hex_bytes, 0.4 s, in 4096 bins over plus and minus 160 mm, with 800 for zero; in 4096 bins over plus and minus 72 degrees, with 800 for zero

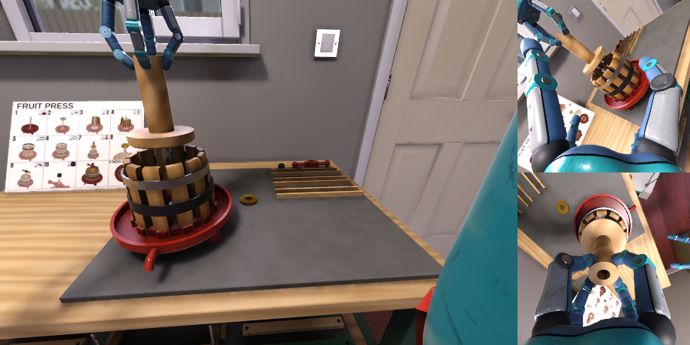R -173 -33 350, -1 100 -1, -96 -1 -26, 32, tips 0 -23 122, 22 0 122, 0 23 123, -23 0 122. L -281 82 163, 59 13 80, 80 8 -60, 120, tips 0 67 123, 93 0 112, 0 -66 123, -93 0 112. Base. Head -46 24. Camera 298, 0 41 91, 100 0 0

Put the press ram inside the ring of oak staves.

7EF7FC9FF800800800DE08008008008008008008008008008008008008008008008008008000CC800800800800800800800800800800800800800800800800800
